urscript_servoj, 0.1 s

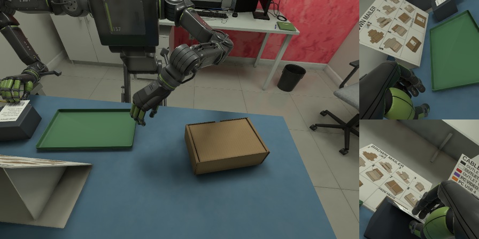R joints 17 93 -77 117 -83 -69 156, 404 -411 878, 88 5 -48, 48 2 88, 10, tips 15 33 124, 21 58 126, 4 58 125, -13 56 122, -27 59 110. L joints 73 34 -61 78 95 -72 -32, 560 103 941, -1 -8 -100, -34 94 -7, 20, tips 15 -29 124, 21 -64 125, 4 -65 125, -12 -65 122, -27 -67 109. Torso joints 365. Base. Camera 978 169 1367, -68 7 -73, 7 100 4
servoj([0.2967, 1.6173, -1.3420, 2.0358, -1.4445, -1.2100, 2.7228]) # right
rq_move(229) # right
set_thumb([0.015, 0.033, 0.124]) # right
set_index([0.021, 0.058, 0.126]) # right
set_middle([0.004, 0.058, 0.125]) # right
set_ring([-0.013, 0.056, 0.122]) # right
set_little([-0.027, 0.059, 0.110]) # right
servoj([1.2821, 0.5934, -1.0618, 1.3621, 1.6573, -1.2499, -0.5596]) # left
rq_move(201) # left
set_thumb([0.015, -0.029, 0.124]) # left
set_index([0.021, -0.064, 0.125]) # left
set_middle([0.004, -0.065, 0.125]) # left
set_ring([-0.012, -0.065, 0.122]) # left
set_little([-0.027, -0.067, 0.109]) # left
set_torso([0.365])
set_base([0.000, 0.000, 0.0000])

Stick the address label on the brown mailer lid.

rq_move(251) # right
set_thumb([0.015, 0.037, 0.124]) # right
set_index([0.021, 0.052, 0.126]) # right
set_middle([0.004, 0.053, 0.125]) # right
set_ring([-0.013, 0.051, 0.122]) # right
set_little([-0.027, 0.053, 0.110]) # right
set_index([0.021, -0.064, 0.126]) # left
set_base([0.000, 0.000, 0.0001])
